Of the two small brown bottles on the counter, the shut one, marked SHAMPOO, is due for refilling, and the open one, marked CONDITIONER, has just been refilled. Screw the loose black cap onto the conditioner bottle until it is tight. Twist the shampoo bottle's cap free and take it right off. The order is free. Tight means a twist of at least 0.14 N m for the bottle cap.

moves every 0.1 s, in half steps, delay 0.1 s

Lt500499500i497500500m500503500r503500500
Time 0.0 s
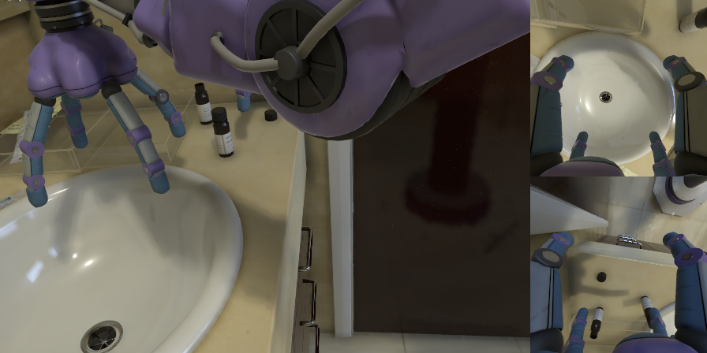C532 R501568438500600500431500427195t500390679i609500679m500609679r391500679 L438568379500600500568500573196t500610679i610500679m500390679r390500679

Lt500496501i492500502m500508502r508500502
Lt500477507i485500504m500515504r515500504
Lt500477507i485500504m500515504r515500504
Lt500476505i485500503m500515503r515500503
Lt500485503i484500503m500516503r516500503
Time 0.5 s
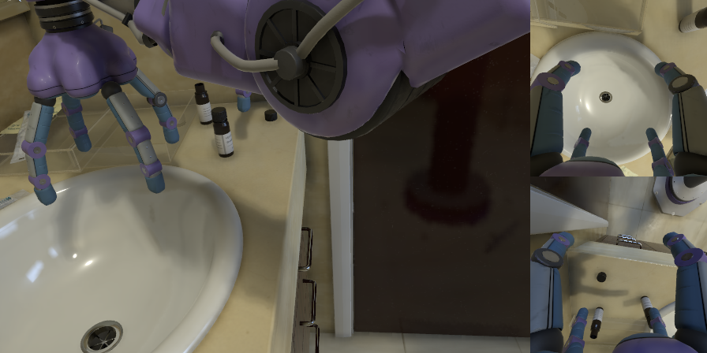C532 R501568438500600500431500427195t500390679i609500679m500609679r391500679 L438568379500600500569500573163t500588685i594500683m500406683r406500683

Lt500489501i484500502m500516502r516500502
Lt500491499i484500501m500516501r516500501
Lt500494499i484500501m500516501r516500501
Lt500494499i485500500m500515500r515500500
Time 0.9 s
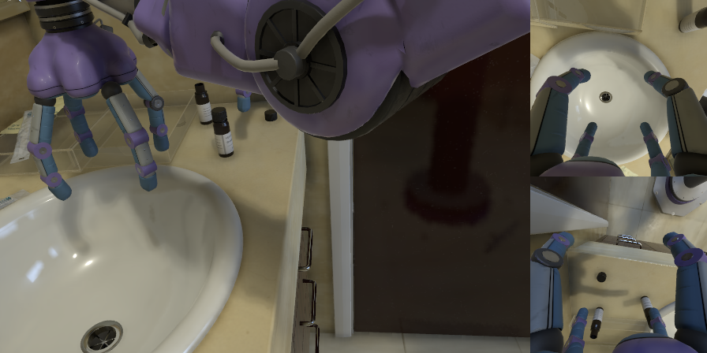C532 R501568438500600500431500427195t500390679i609500679m500609679r391500679 L438568379500600500569500573128t500572686i575500685m500425685r425500685

Lt500491498i488500499m500512499r512500499
Lt500490498
Lt500490497i494500498m500506498r506500498
Rt500501500i499500500m500499500r501500500 Lt500486496i487500497m500513497r513500497
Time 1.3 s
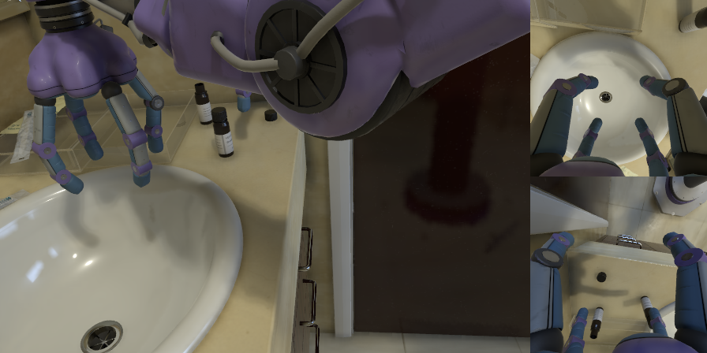C532 R501568438500600500431500427195t500390679i609500679m500609679r391500679 L438568379500600500569500573104t500562684i561500684m500439684r439500684

R527510502500504498500t500512500i488500500m500488500r512500500 L505498507500526500500t500478495i479500495m500521495r521500495
R565524504499510496500 L515496518500568500500t500484496i483500496m500517496r517500496
R592536504499514494500t500510499i489500499m500489499r511500499 L522494525500594500500t500490498i488500497m500512497r512500497
R596542503499516494500t500506499i490500499m500490499r510500499 L524494525500600500500t500497499i496500498m500504498r504500498
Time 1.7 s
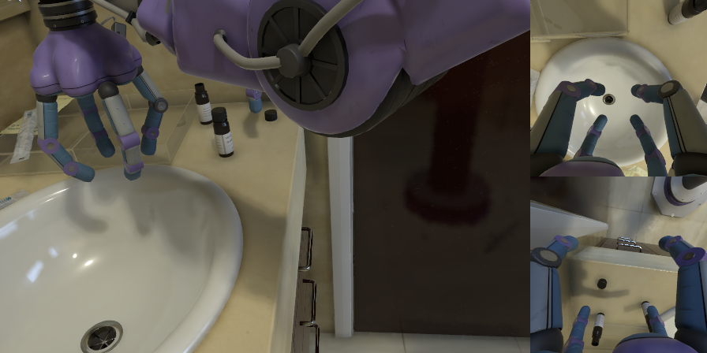C532 R510571439502600500428501431176t500402679i598500679m500598679r402500679 L440567382500600500588500547063t500540679i542500679m500458679r458500679

R589552500501514492500t500505500i489500500m500489500r511500500 L522494525500600500500t500492497i488500496m500512496r512500496
R583564497500510490500t500506500i488500500m500488500r512500500 L524494527498602498500t500499500i499500500m500501500r501500500
R566578496500508490500t500507500i487500500m500487500r513500500 L522494527498602498500t500493497i489500496m500511496r511500496
R550590498502506490500t500508500i488500500m500488500r512500500 L522492527500600500500t500502501i502500501m500498501r498500501
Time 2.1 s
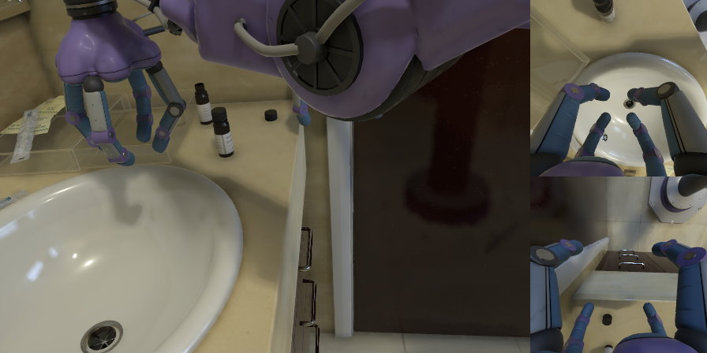C532 R529583438507600500422505438155t500409679i584500679m500584679r416500679 L446566387500600499596499472051t500536678i535500677m500465677r465500677

R538596498505502491500t500508500i488500500m500488500r512500500 L522492525502600500500t500494498i491500497m500509497r509500497
R528600498505498495500t500509500i488500500m500488500r512500500 L522494525500602498500t500504502i505500503m500495503r495500503
R520602497t500509500i488500500m500488500r512500500 L522492525500602500500t500497499i495500499m500505499r505500499
R515604496504498501500t500510500i488500500m500488500r512500500 L522492525500600500500t500504502i507500503m500493503r493500503
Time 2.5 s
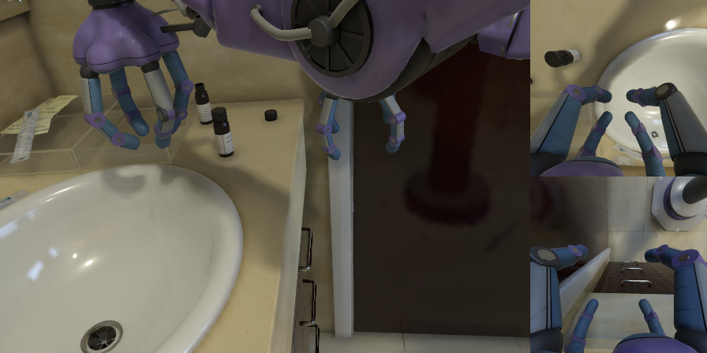C532 R537605438512599502422511438130t500420679i570500679m500570679r430500679 L450564393500600499550499413046t500534677i532500677m500468677r468500677

R512600496509498505500t500510500i488500500m500488500r512500500 L522494523500598500500
R508600497509498507500t500511500i488500500m500488500r512500500 L520494523500598498500
R506600497509498509500t500512500i488500500m500488500r512500500 L520494523500598498500
R504600497511496508500t500512500i488500500m500488500r512500500 L520492523502596500500
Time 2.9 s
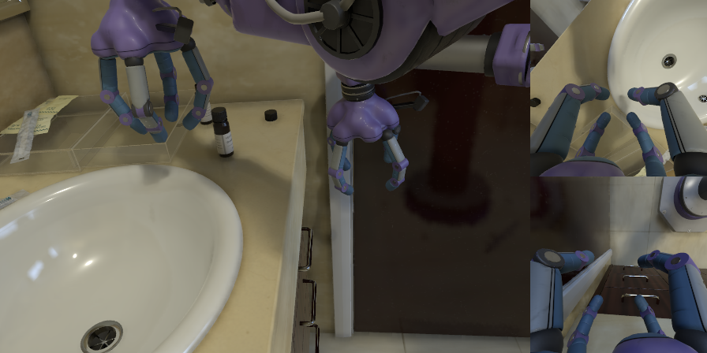C532 R539627438510599507422512438102t500434679i555500679m500555679r445500679 L455563398501600499478499402053t500536679i536500679m500464679r464500679

R503600495514494510500t500512500i488500500m500488500r512500500 L522492523502596500500
R501598494514492510500t500512500i494500500m500494500r506500500 L520492523500596500500
R503598493516490512500t500512500i495500500m500495500r505500500 L520492525500596500500
R503598491518486511500t500512500i496500500m500496500r504500500 L522494525502596500500
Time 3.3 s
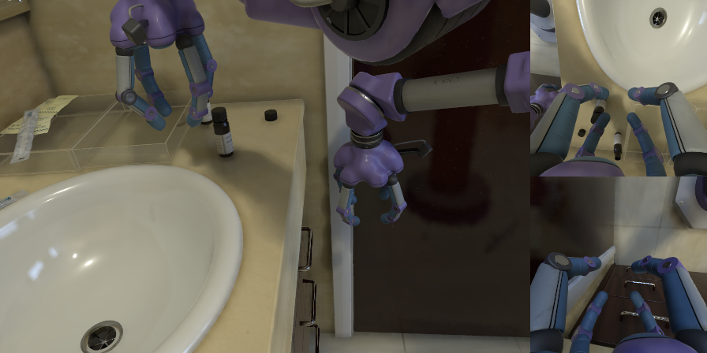C532 R540649437504599516425514436074t500449679i544500679m500544679r456500679 L459561403500600499419500442054t500536679i537500679m500463679r463500679

R506596487520482511500t500504499i491500498m500491498r509500498 L520494523502596500500
R506586485522476511500t500505500i498500500m500498500r502500500 L520494523502596500500
R507576483522472509500t500507497i489500496m500489496r511500496 L520494525502596500500
R508560485522470509500t500503501i503500501m500502501r498500501 L520498523502596500500
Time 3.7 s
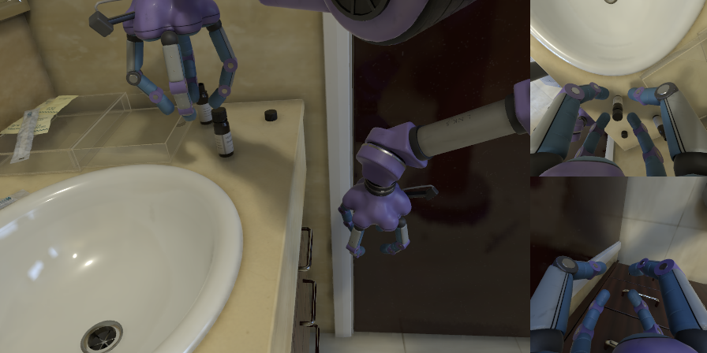C532 R542668435494595530434519427060t500458678i538500678m500538678r462500678 L464560408501600500401501511054t500536679i537500679m500463679r463500679

R506546487519468507500t500500501 L520500523502596500500
R508536487519468505500i506500502m500506502r494500502 L521502521502596502500
R505526491519468503500 L520504521500596502500
R507520493516468499500 L519508517500594502500
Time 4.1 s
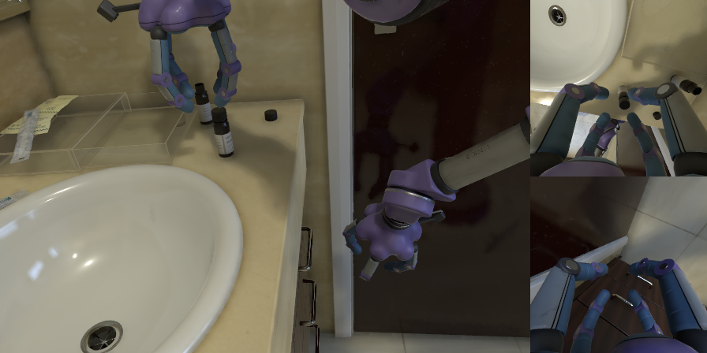C532 R543678432482590540451528417059t500460679i539500679m500539679r461500679 L468560413501600500433500574054t500536679i537500679m500463679r463500679

R508516497516468499500 L517508518500590502500
R506510497512478500500 L514508510500560500500
L505502505500524500500
hold
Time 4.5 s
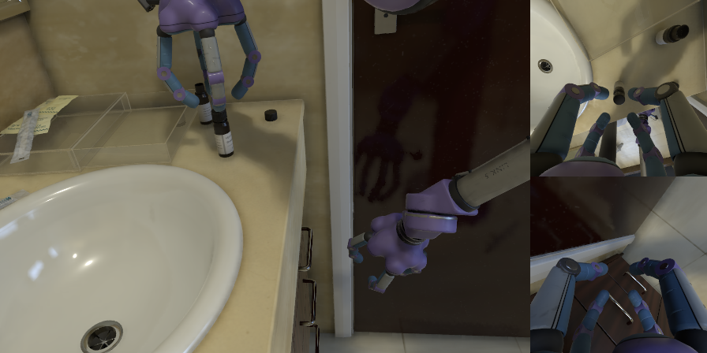C532 R544681432475586545468536413060t500460679i540500679m500540679r460500679 L472561416500600500480500598054t500536679i537500679m500463679r463500679

hold
R504502501508488497500 L500512498t500497500i496500500m500504500r504500500
R506504501515474494500 L500524498t500488500i488500500m500512500r512500500
R506502501519468493500 L500528500i488500500m500512500r512500500
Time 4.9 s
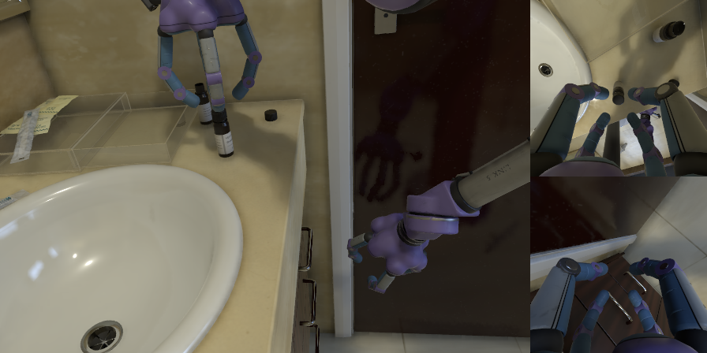C532 R544681432473584547474540412060t500460679i540500679m500540679r460500679 L472563416500600500481500598050t500535679i535500679m500465679r465500679

R503498504521470493500 L500526500t500488500i487500500m500513500r513500500
R503496506523472490500 L500520500t500498499i496500498m500504498r504500498
R501492508523472490500 L500514500t500494497i490500495m500510495r510500495
R499492504523472490500 Lt500498500i497500499m500503499r503500499
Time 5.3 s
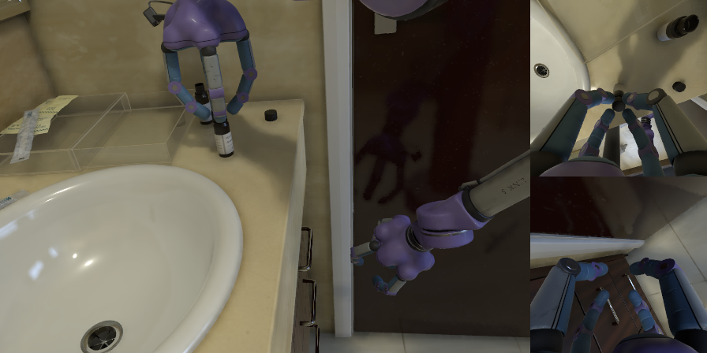C532 R545680433468579553497555416060t500460679i540500679m500540679r460500679 L472568416500600500481500598026t500523678i522500678m500478678r478500678

R497490505523472490500 Lt500494498i491500497m500508497r509500497
R492488503523472492500 Lt500491496i486500494m500514494r514500494
R494488501523472492500 Lt500489494i483500491m500517491r517500491
R492486499523472492500 Lm500515492
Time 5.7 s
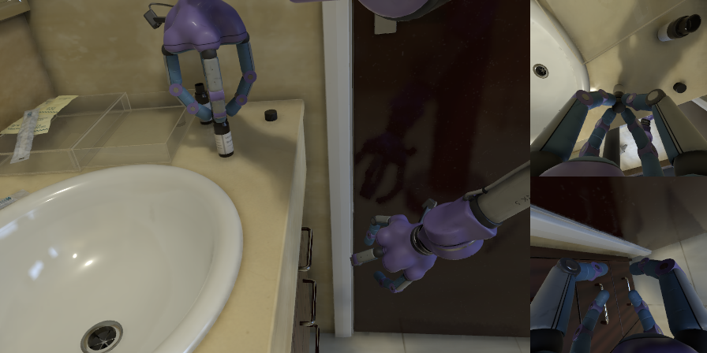C532 R543678434461572558518568428060t500460679i540500679m500540679r460500679 L472568416500600500480500598020t500521678i520500678m500481677r480500678

R492484501525472492500
R492482499525472492500
R490480498525472494500
R490478498527474494500
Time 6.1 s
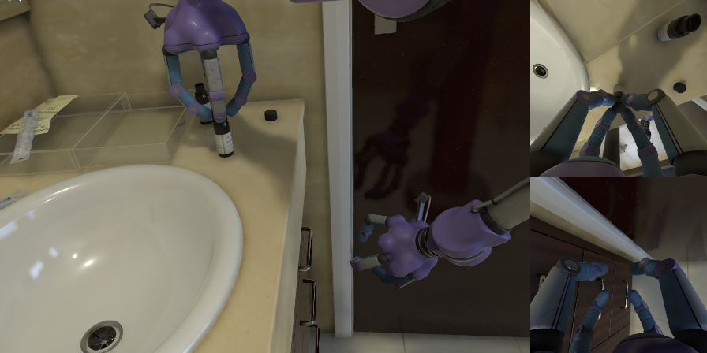C532 R541674434453564561536577447060t500460679i540500679m500540679r460500679 L472569416500600500481500598020t500520678i520500678m500481677r481500678

R489478496527474494500
R489476494528474496500 L500496500
R489474494528474498500 L500490500
R491474491528476498500 L500480500
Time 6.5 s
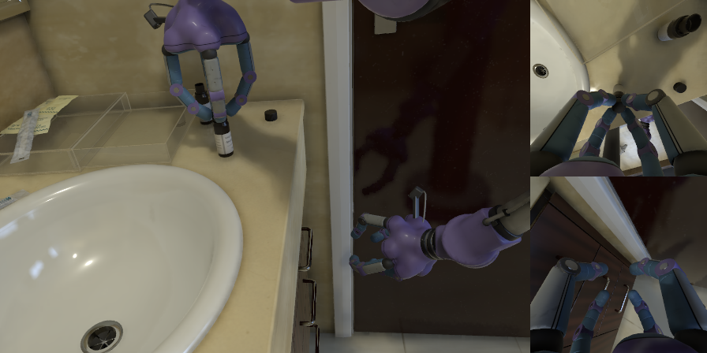C532 R538669433443553563547584472060t500460679i540500679m500540679r460500679 L472568416500600500480500598020t500520678i520500678m500481677r481500678

R491474491528476498500 L500472500
R489470492528476498500 L500468500
R489472492528478500500 L500470500
R495482491518486501500 L500482500
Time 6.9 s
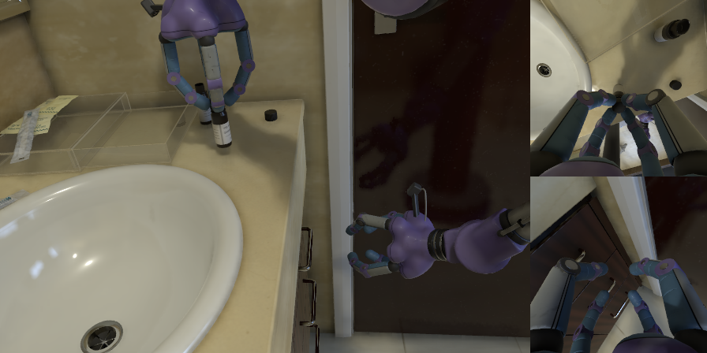C532 R536662431433542562552585499060t500460679i540500679m500540679r460500679 L472562416500600500480500598020t500520678i520500678m500481677r481500678

hold
R500500500 L500500500
hold
hold
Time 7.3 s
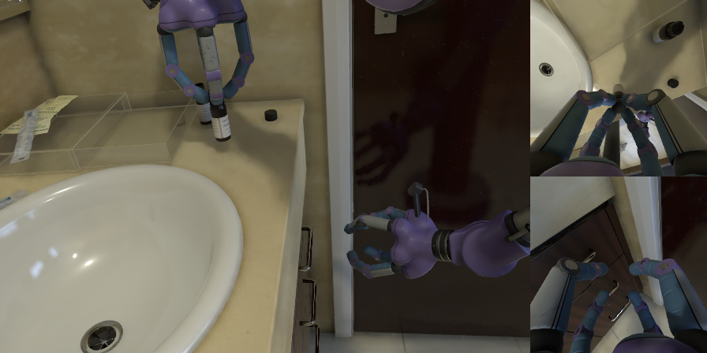C532 R535661430430538561551586506060t500460679i540500679m500540679r460500679 L472560416500600500481500598020t500520678i520500678m500481677r481500678

hold
R495486495512490500500 L503498491505502495500
R493472491524480500500 L507494481509504493500
R492466487530478499500 L508492476511504490500
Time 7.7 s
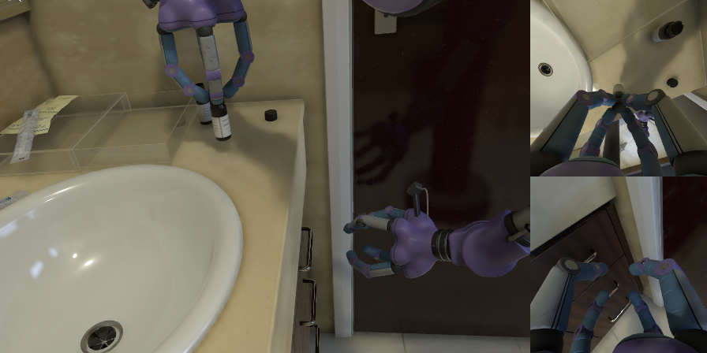C532 R534659430427534560551585514060t500460679i540500679m500540679r460500679 L472560415502600502481498598020t500520678i520500678m500481677r481500678

R490464487531478501500 L509492478511506490500
R490462487531478503500 L508494476511506490500
R492460487531478505500 L510494476513506492500
R494460487531478507500 L508492476513506492500
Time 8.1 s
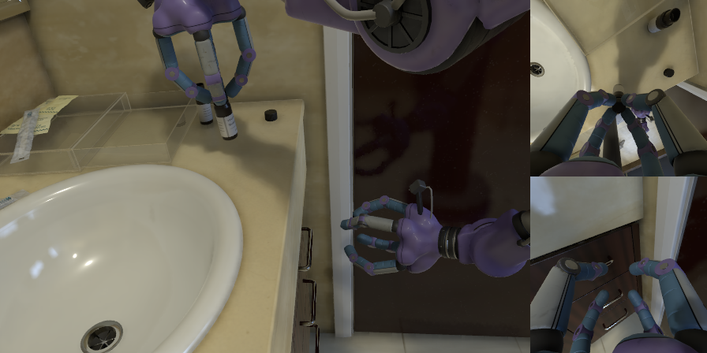C532 R532650427418521553546579541060t500460679i540500679m500540679r460500679 L474558410509599511485490598020t500520678i520500678m500481677r481500678

R492456485530478508500 L508492476511506492500
R492454485530478508500 L510492476511506492500
R494452485530480509500 L510492474511506492500
R494450485530480513500 L510494474513506492500
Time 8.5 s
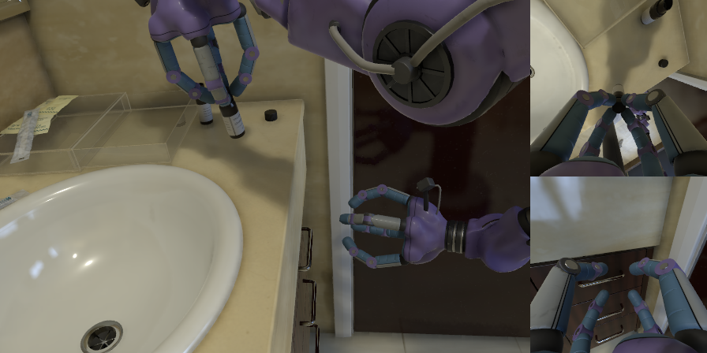C532 R530640423410505542534569564060t500460679i540500679m500540679r460500679 L477556405514597520489482598020t500520678i520500678m500481677r481500678

R493448481528478514500 L510492476513506492500
R493444481529478516500 L510492474513506492500
R495442481527478518500 L512492474511506492500
R495438481525478518500 L512492474511506492500
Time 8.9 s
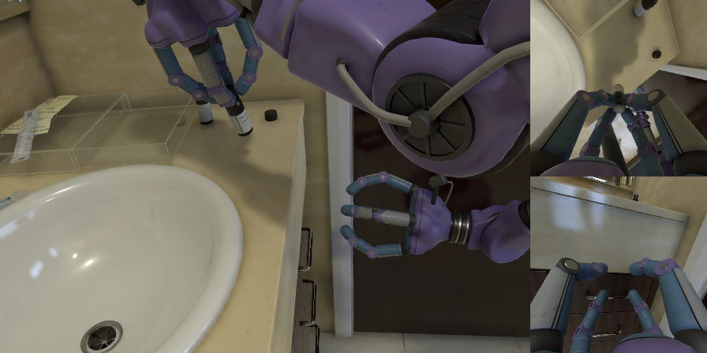C532 R528628418405488527516555582060t500460679i540500679m500540679r460500679 L479554400520594529492472596020t500520678i520500678m500481677r481500678

R495436479525478518500 L512490474513506492500
R496434474523478521500 L512492472513506494500
R496430474522476523500 L512492474513506494500
R498430474522476525500 L514490474513506492500
